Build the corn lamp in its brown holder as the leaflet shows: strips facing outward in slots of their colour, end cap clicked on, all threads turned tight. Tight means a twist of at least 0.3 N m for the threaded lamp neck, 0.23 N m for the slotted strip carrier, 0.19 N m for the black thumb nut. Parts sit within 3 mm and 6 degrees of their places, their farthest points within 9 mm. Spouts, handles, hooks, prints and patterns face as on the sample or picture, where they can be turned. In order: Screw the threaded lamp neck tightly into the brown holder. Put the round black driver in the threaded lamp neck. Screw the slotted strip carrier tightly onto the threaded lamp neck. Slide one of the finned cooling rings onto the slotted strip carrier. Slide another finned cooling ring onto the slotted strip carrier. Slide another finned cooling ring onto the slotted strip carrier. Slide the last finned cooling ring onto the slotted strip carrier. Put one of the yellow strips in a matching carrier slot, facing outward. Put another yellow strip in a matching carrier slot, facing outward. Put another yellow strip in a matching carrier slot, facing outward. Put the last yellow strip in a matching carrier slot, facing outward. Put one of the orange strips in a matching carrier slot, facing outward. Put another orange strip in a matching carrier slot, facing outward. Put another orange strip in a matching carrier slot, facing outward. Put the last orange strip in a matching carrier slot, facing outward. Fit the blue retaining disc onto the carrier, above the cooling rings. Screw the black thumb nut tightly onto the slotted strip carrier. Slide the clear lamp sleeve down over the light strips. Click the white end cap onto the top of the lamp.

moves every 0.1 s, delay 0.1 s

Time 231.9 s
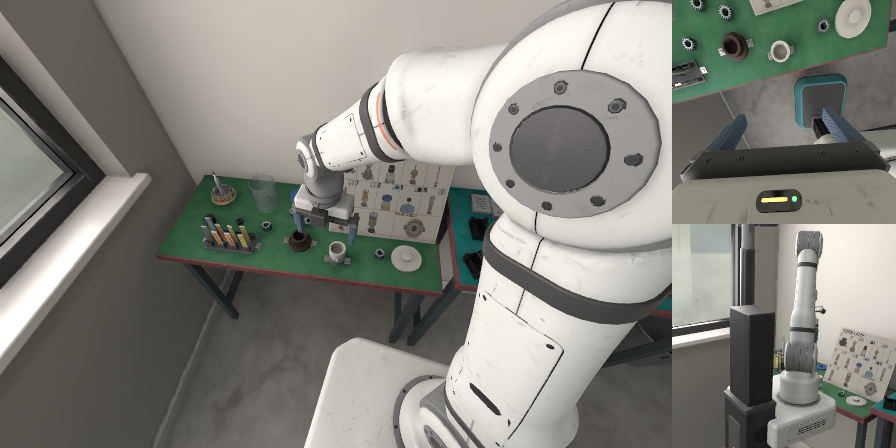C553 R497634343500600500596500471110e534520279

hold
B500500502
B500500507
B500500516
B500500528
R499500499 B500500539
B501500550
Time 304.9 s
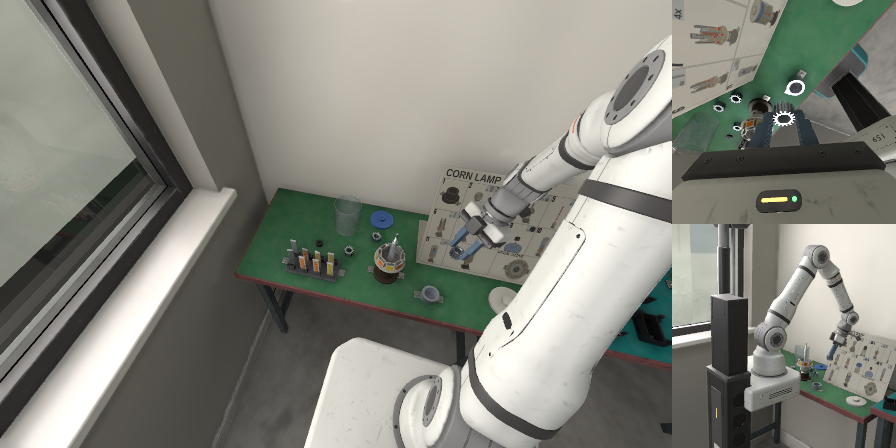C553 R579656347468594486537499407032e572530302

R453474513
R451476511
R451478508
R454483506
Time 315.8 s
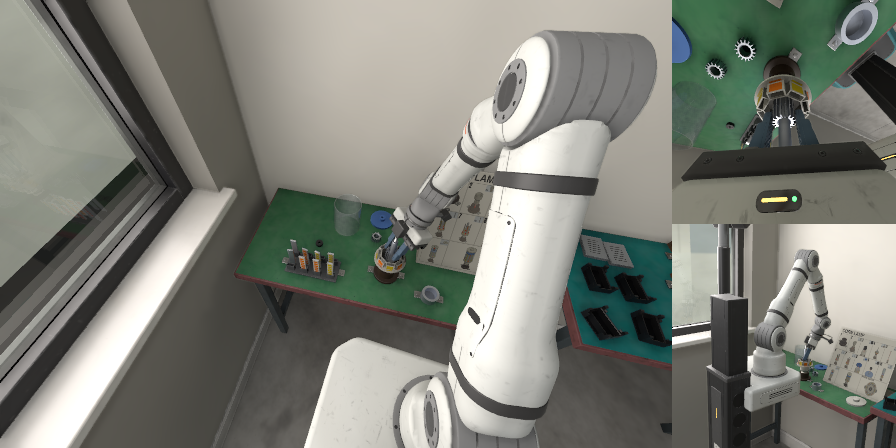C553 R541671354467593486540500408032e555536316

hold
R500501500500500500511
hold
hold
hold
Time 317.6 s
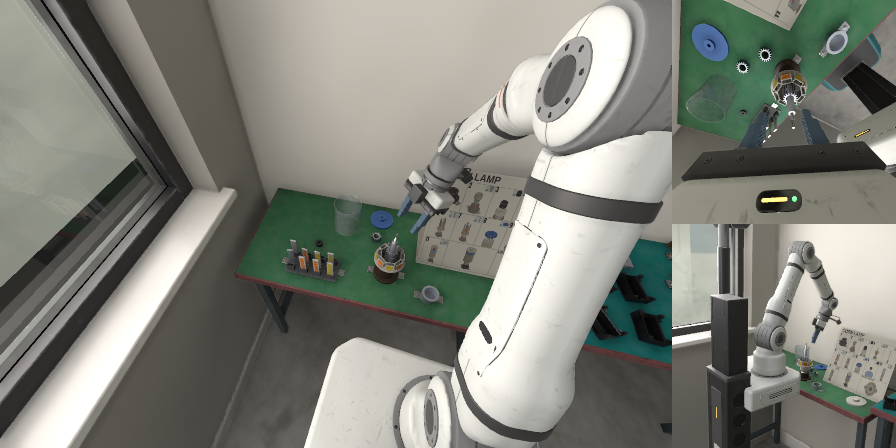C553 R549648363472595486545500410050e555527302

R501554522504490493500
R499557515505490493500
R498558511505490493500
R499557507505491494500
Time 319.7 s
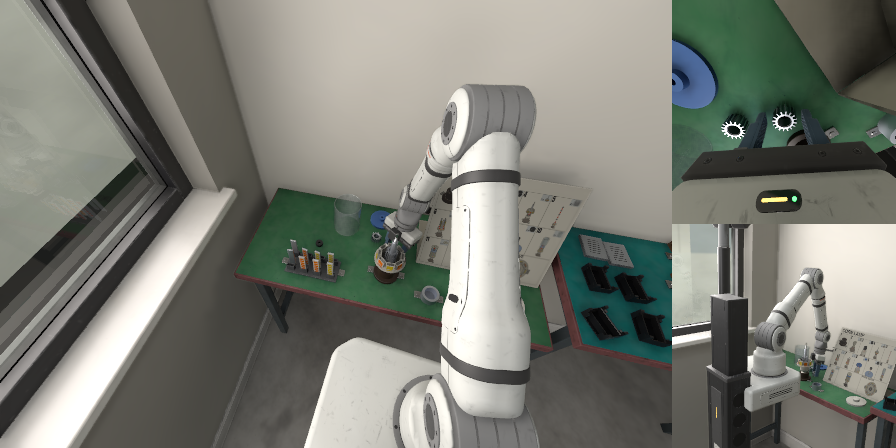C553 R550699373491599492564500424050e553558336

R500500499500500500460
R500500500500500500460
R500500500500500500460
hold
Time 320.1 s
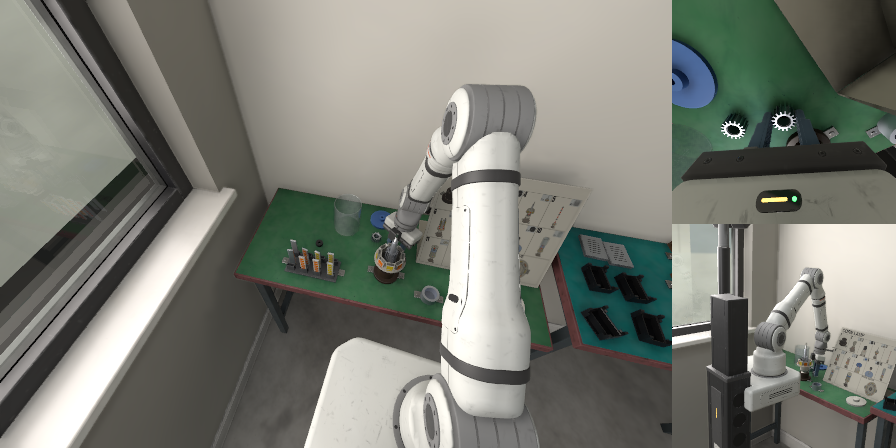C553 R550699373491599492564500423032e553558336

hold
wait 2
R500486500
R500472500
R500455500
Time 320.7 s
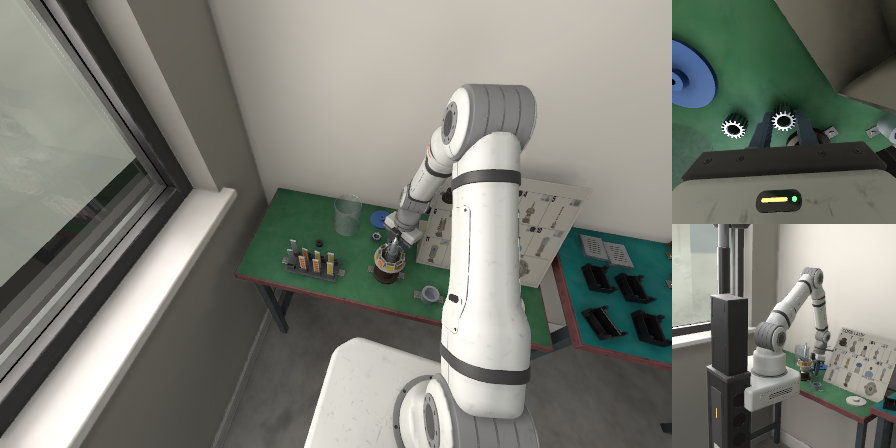C553 R550698373491599492564499424032e553557335

R500447499500498500500
R499442499500493500500
R499442497500488500500
R498442494499484500500
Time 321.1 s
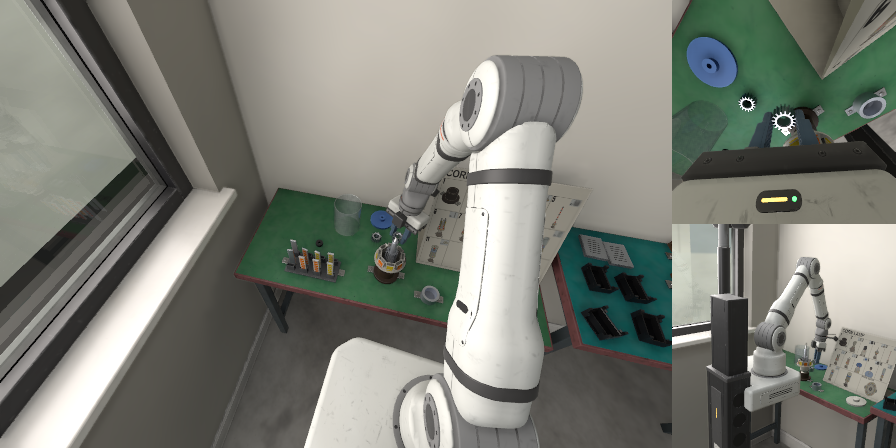C553 R550678373491599492567500426032e552543324

R497443491499482500500
R494445485499482500500
R491448479500482500500
R487458470500483500500
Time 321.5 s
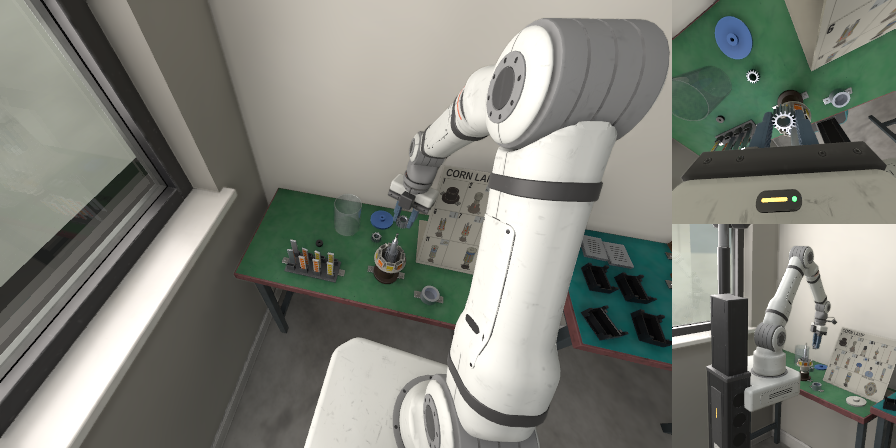C553 R549654369493599489583499444032e550531308

R484471463500485500500
R486490469499491500500
R491504480499496500500
R496509492
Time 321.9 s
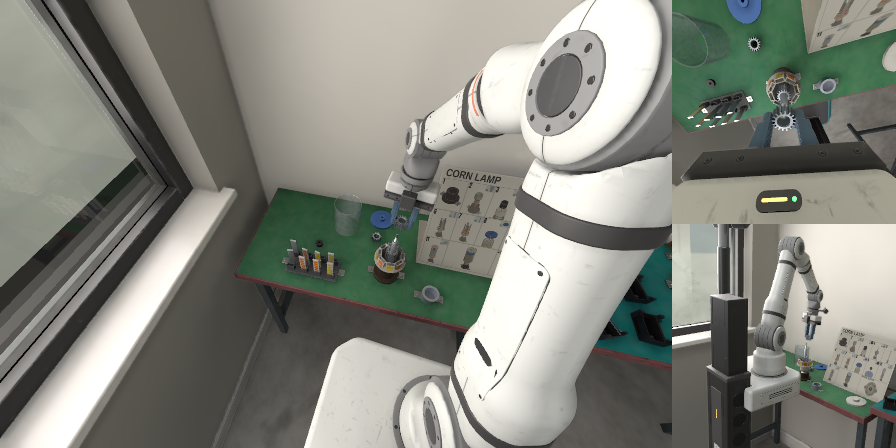C553 R543642356496599489592500462032e547523293

hold
R500500499
hold
hold
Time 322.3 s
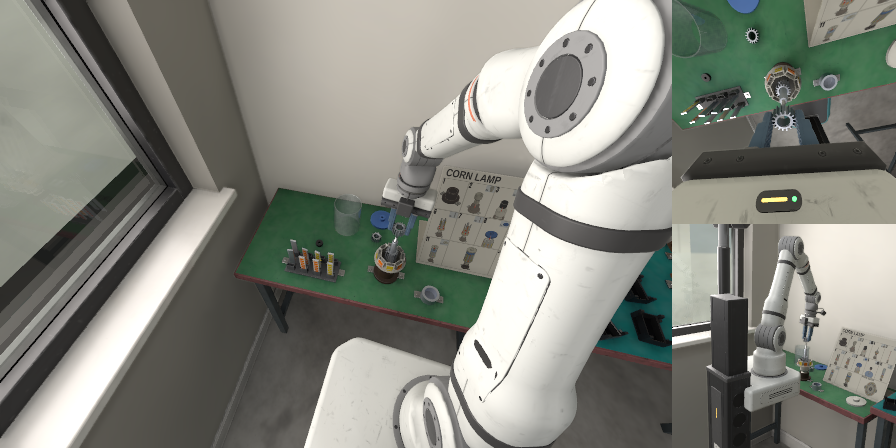C553 R542644354496599488593499463032e547523293

R500502500
R499505499
R499511499
R500518500
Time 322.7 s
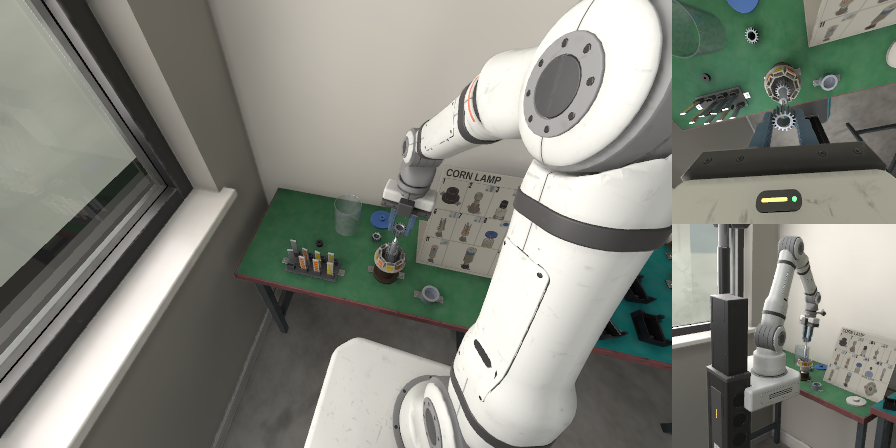C553 R542645354496599488593499462032e547523293

R500526500
R500532500
R500533499
R500531500
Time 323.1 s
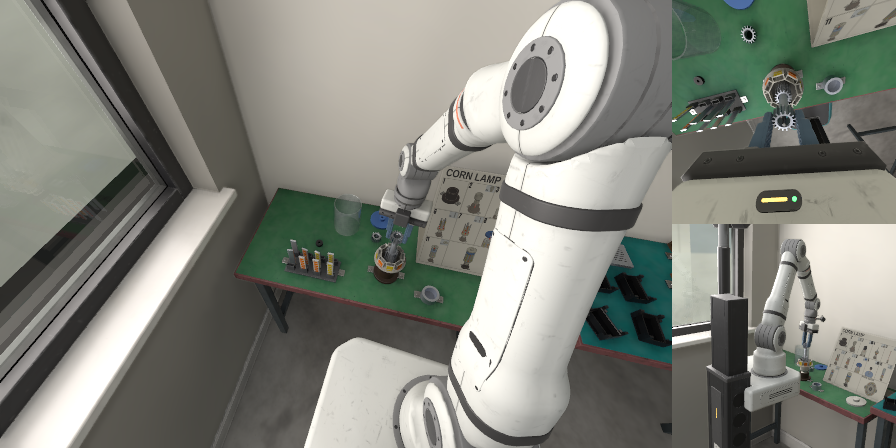C553 R542655354496599488593499462032e546526300

R500525500
R500519500
R500510500
hold
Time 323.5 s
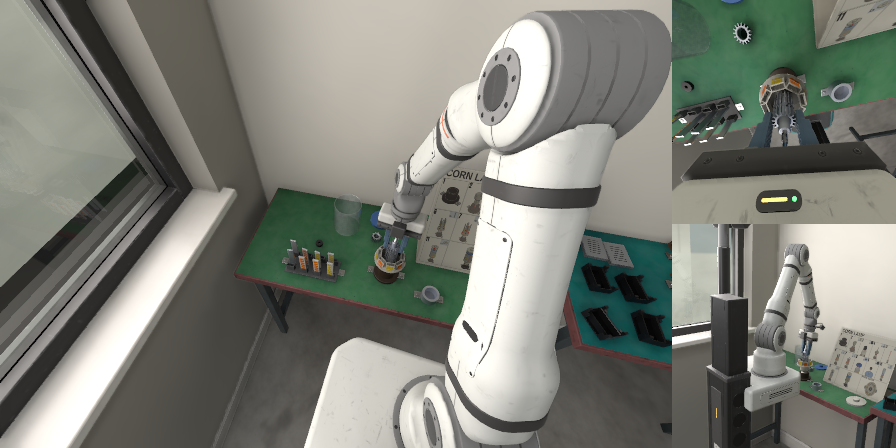C553 R542666354496599488593499463032e546531308

hold
R500500500500500500511
hold
hold
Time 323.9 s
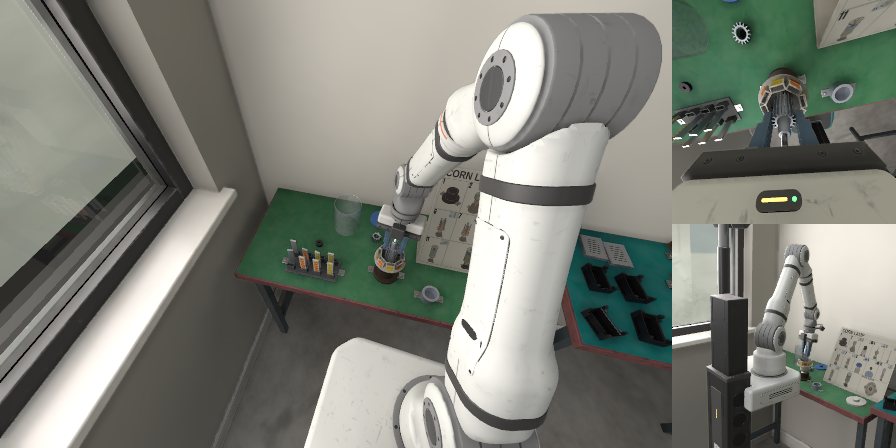C553 R542666354496599488593499463035e546531308

hold
hold
hold
R500488500
R500476500
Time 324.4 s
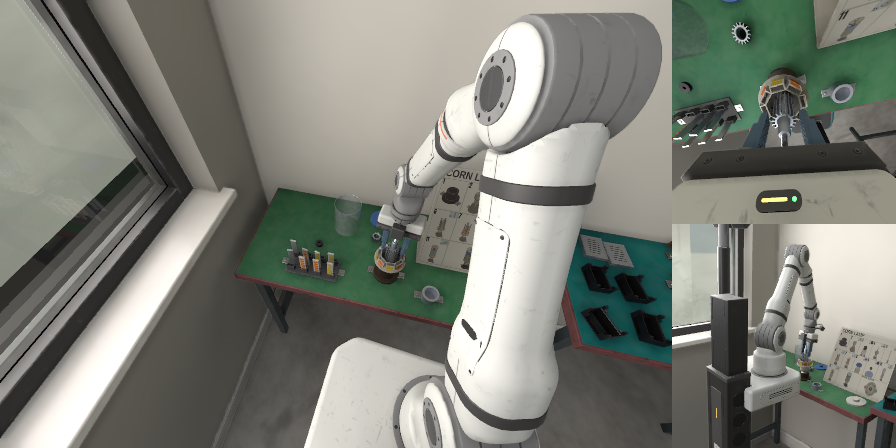C553 R542666354496599488593499462043e546531308

R500462500
R500456500
R501460502
R502471506500499500507
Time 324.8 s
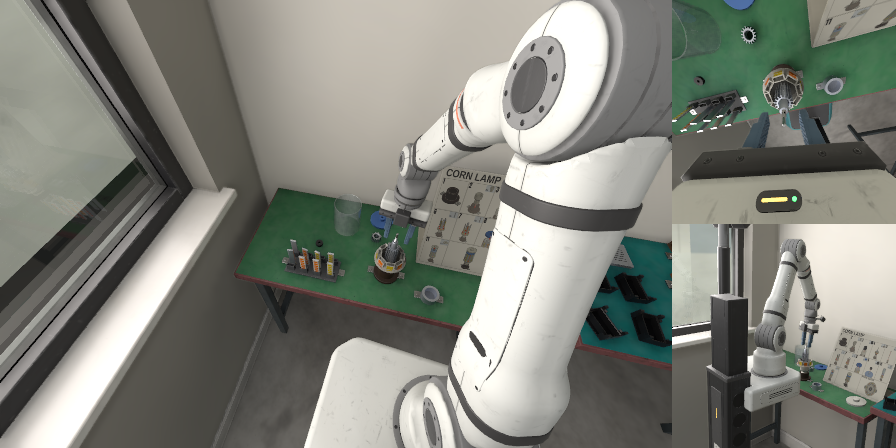C553 R542651354496599488593499462043e547526299

R505487519501499500500
R507499535502499499500
R504512545503499499500
R498520548504499499500
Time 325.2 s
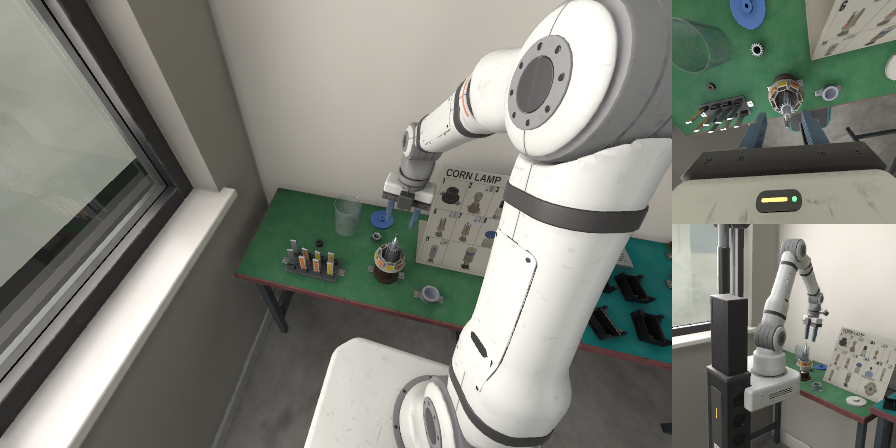C553 R544646364497599490593499464050e547525298

R491528544505499498500
R487533539505499498500
R485540531505499498500
R486546523505499499500
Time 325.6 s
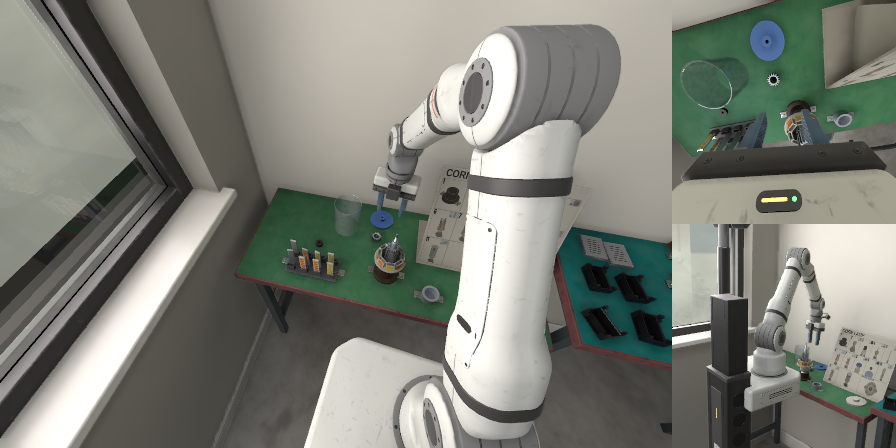C553 R540658381499600496594499465050e545535313

R490550513
R495552506502499500500
R498551501
R499548499
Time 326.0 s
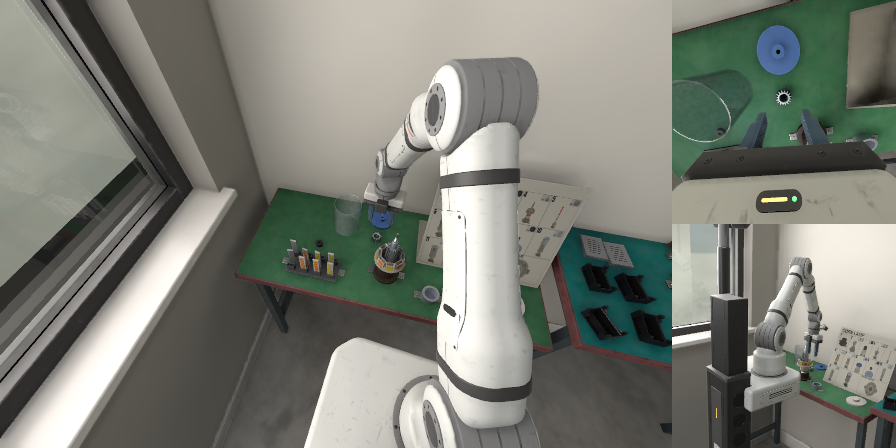C553 R537678386500600499594500466050e542546326

R500538499
R500527500
R500513500
hold
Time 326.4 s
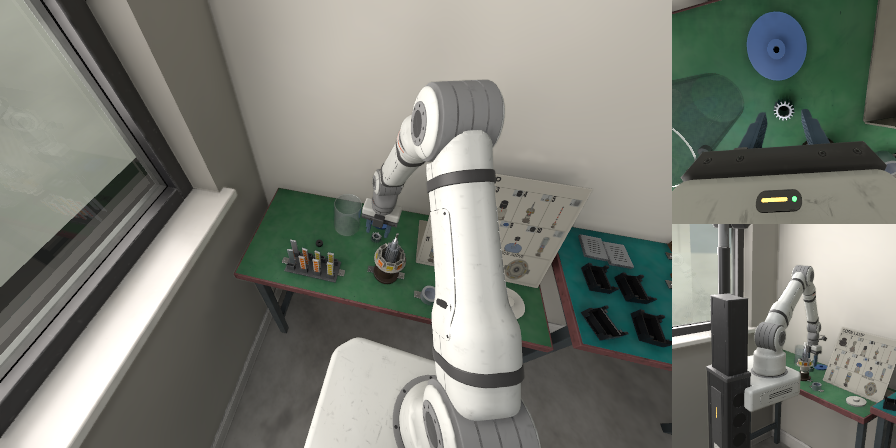C553 R537693386500600499594500466050e541556334

hold
hold
hold
R500506500
R501513500
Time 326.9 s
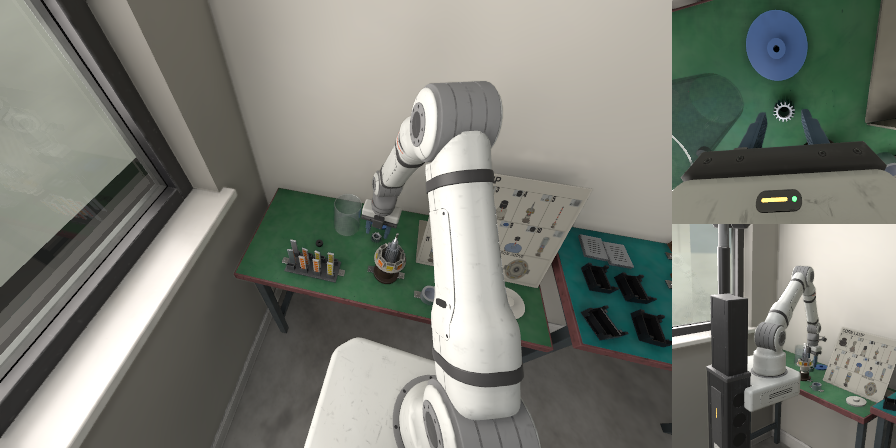C553 R537693386500600500594500466050e541556335

R501516500
R500514500
R500508500
hold
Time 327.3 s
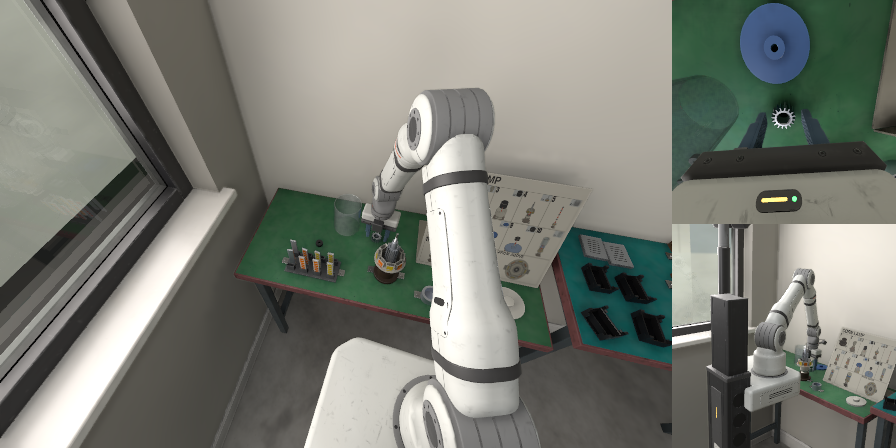C553 R537698386500600500594500466050e541560337

hold
R500500500500500500460
R500500500500500500460
R500500500500500500460
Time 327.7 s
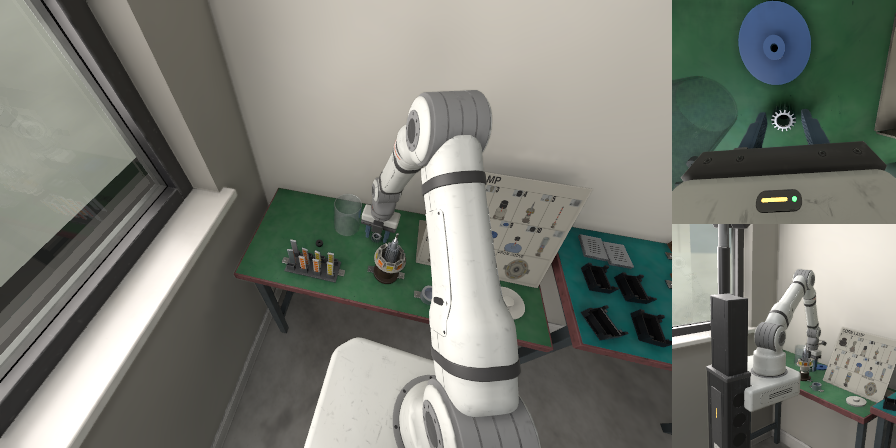C553 R537699386500600500594500466049e541561338

R500499500500500500460
R500499500500500500464
hold
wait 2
R500488499
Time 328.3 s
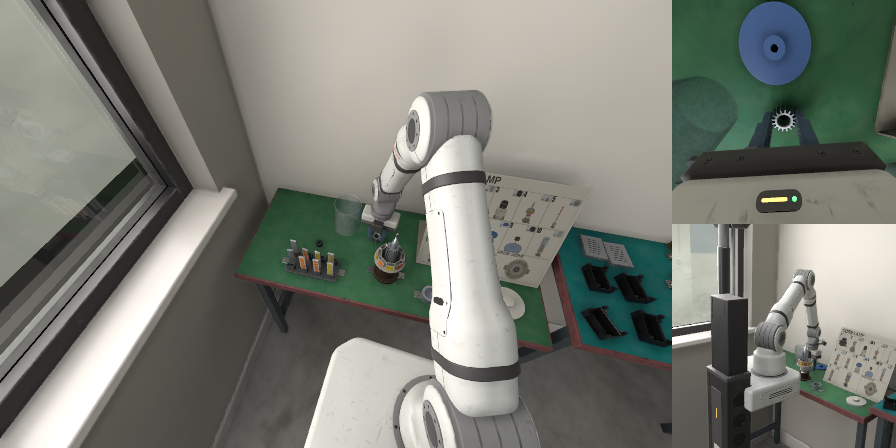C553 R537699386500600500594500466032e541561338

R500474500
R500458500
R500450499
R500445497500501500500
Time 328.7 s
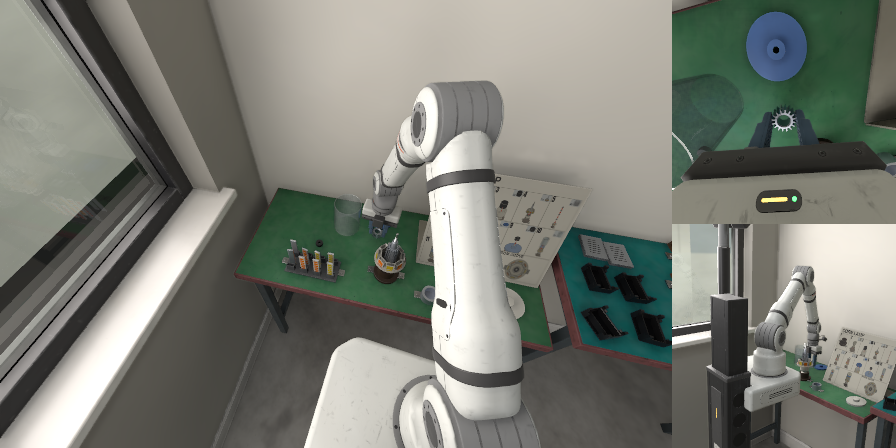C553 R537690386500600500594500466032e541555333

R501444494
R502446489500501499500
R503448483
R504451476499502500500
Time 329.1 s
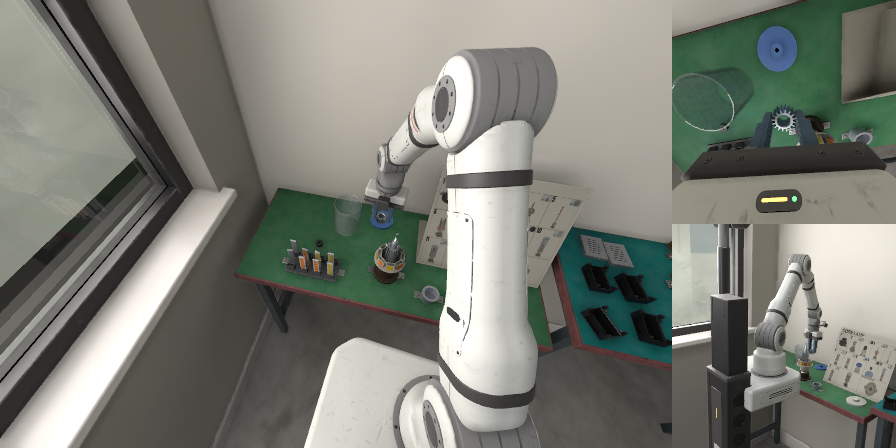C553 R538668383500600500594500465032e542540320

R505455469
R506461462
R507466458500501500500
R507474456
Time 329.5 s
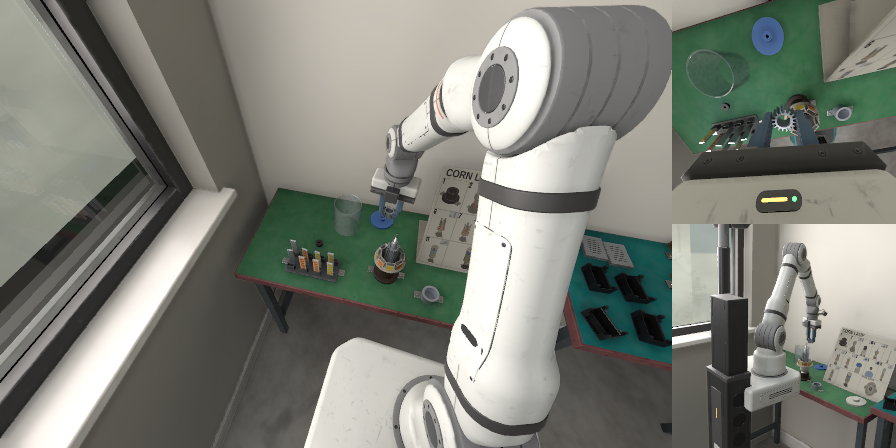C553 R539649371500600500593500464032e544528303

R507484459
R504497471499501499500
R502506484
R501507494
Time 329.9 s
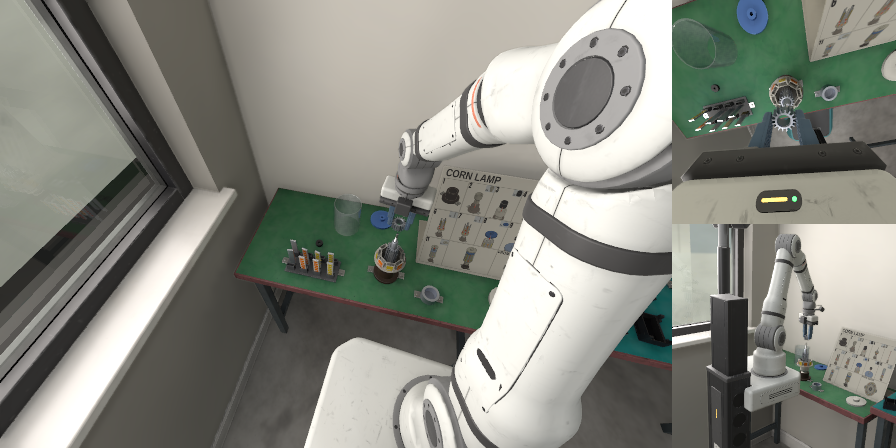C553 R542642356500600500593500462032e546521287

hold
hold
hold
R499502500
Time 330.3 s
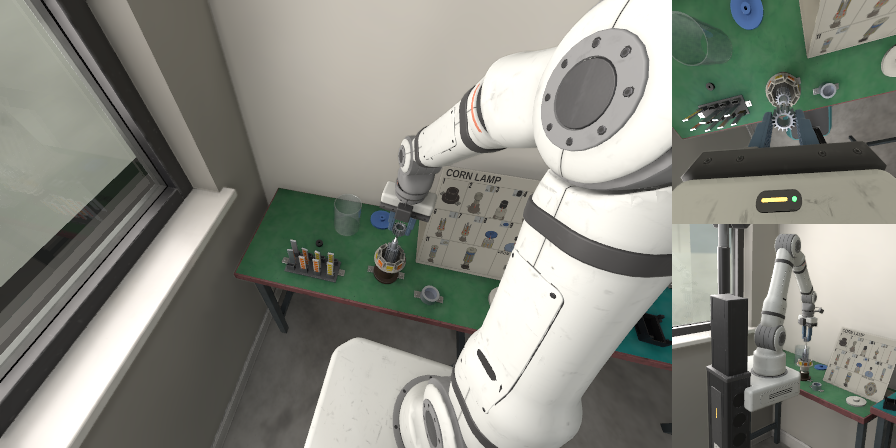C553 R542644354501600500592499462032e546521287

R499506499
R499513499
R500520500
R500528500
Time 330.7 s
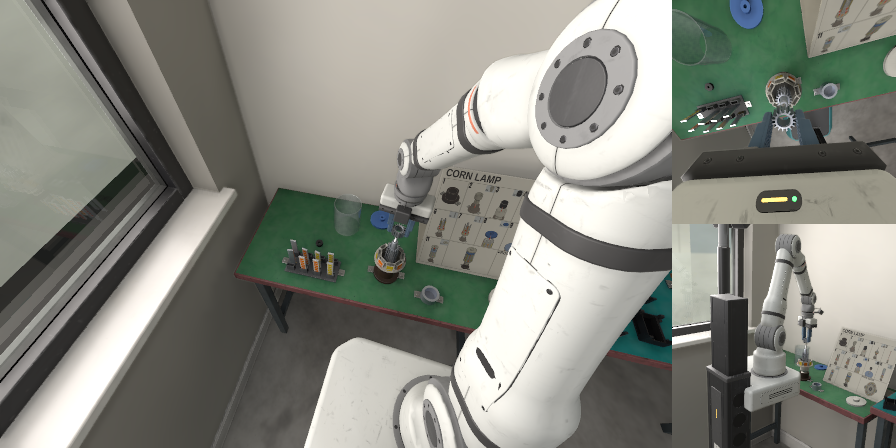C553 R542646354501600500592499462032e546521289

R500533500
R500529500
R500521500
R500510499
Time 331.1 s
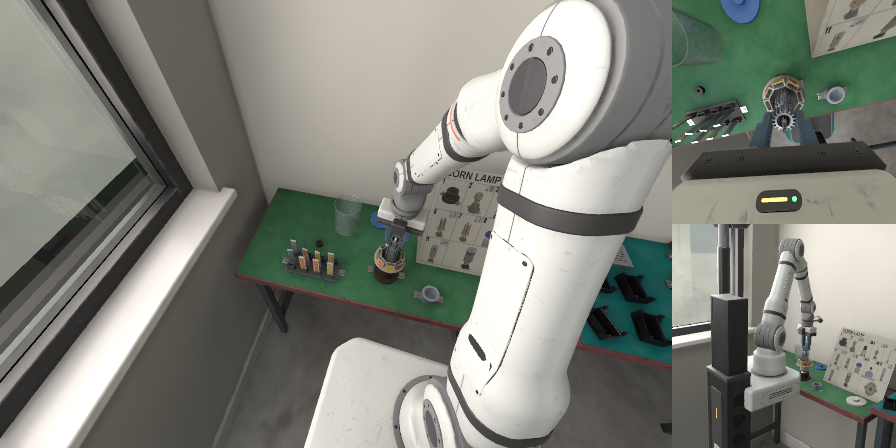C553 R542658354501600499593499462032e545525298

hold
hold
hold
R500500500500500500510
hold
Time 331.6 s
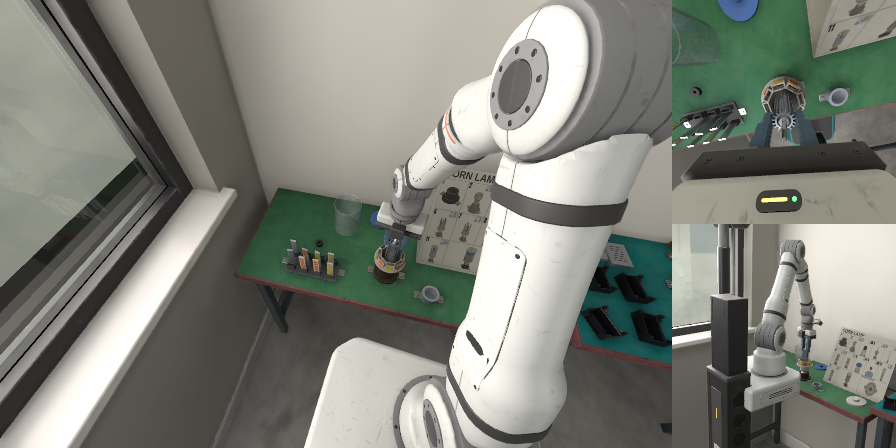C553 R542661354501600500593499462032e545526300

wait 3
R500500500
hold
hold
R500488500
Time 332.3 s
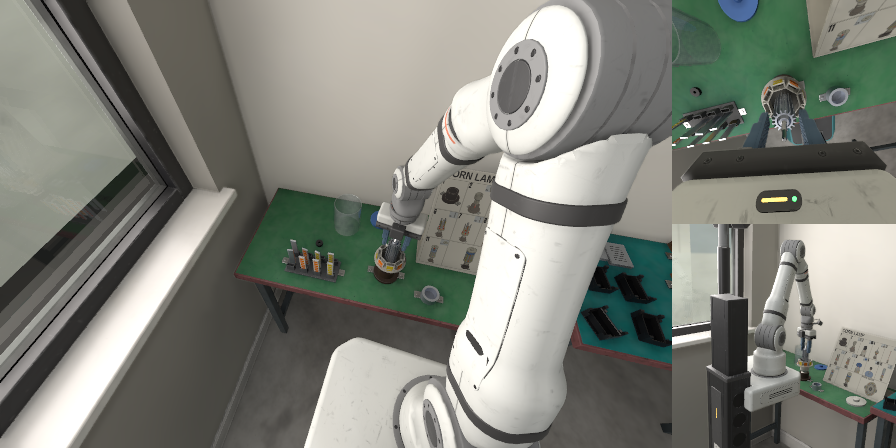C553 R542661354501600500593499462042e545526300

R500474500
R500459500
R500454499500500500473
R498460500
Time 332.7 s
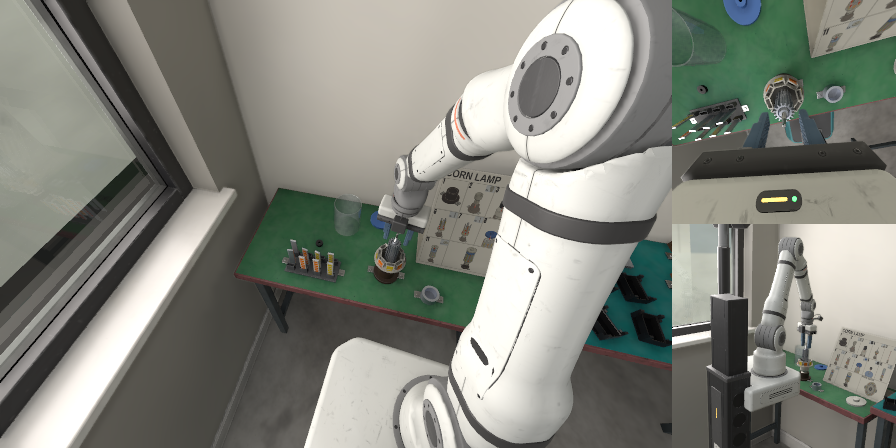C553 R542652354501600500593499462042e546523293

R493472501500502500500
R479490502499510500500
R465504504500520501500
R455516504500532501500
